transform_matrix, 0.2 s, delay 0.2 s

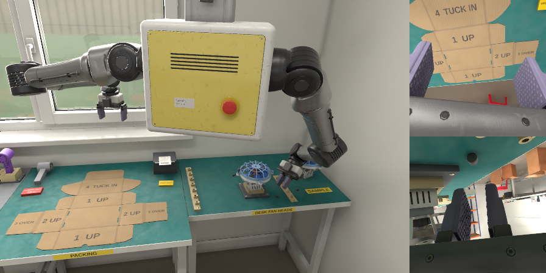R 395 -298 825, -56 43 -70, -61 -79 0, 21. L 360 480 1100, 0 0 -100, 0 -100 0, 94. Base. Camera -720 -105 1540, 90 14 -41, 17 -99 3
right matrix: 0.558 -0.609 -0.564 0.395 -0.430 -0.793 0.432 -0.298 -0.710 0.001 -0.704 0.825; gripper: 0.021
left matrix: 1.000 0.000 0.000 0.360 0.000 -1.000 0.001 0.480 0.000 -0.001 -1.000 1.100; gripper: 0.094
base: 0.000 0.000 0.000

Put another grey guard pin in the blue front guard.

right matrix: 0.556 -0.608 -0.567 0.395 -0.428 -0.794 0.432 -0.297 -0.713 0.003 -0.701 0.819
left matrix: 1.000 0.000 0.000 0.360 0.000 -1.000 0.000 0.479 0.000 0.000 -1.000 1.099
